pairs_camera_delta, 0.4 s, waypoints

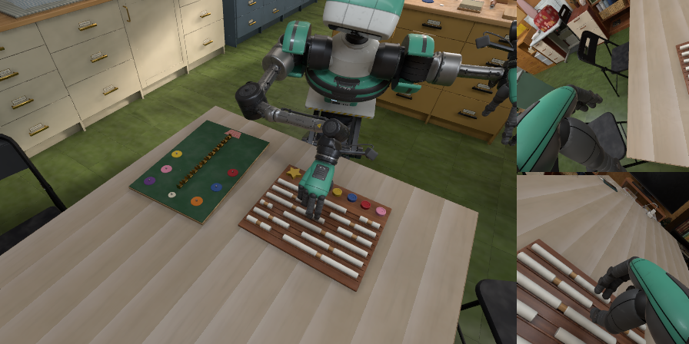R 159 106 837, -4 79 61, -46 53 -71, 20, tips 15 29 125, 24 64 125, 6 64 125, -10 40 66, -22 39 60. L 594 -116 763, -2 71 70, 8 -70 71, 96, tips 15 12 123, 21 -106 124, 4 -106 125, -13 -107 122, -28 -104 102. Base. Camera 760, 2 -71 -70

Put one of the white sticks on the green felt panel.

R: position x=-3 y=-6 z=+6 rotation rx=+2.3 ry=+3.5 rz=+3.5 grip=+1 thumb thumb_x=-1 thumb_y=-1 thumb_z=+0 index index_x=+0 index_y=+0 index_z=+0 middle middle_x=+0 middle_y=+0 middle_z=+0 ring ring_x=+0 ring_y=+0 ring_z=+0 little little_x=+1 little_y=+0 little_z=-1 | L: position x=+0 y=+0 z=+0 | base forward=+0 left=+0 turn_left=+0.0
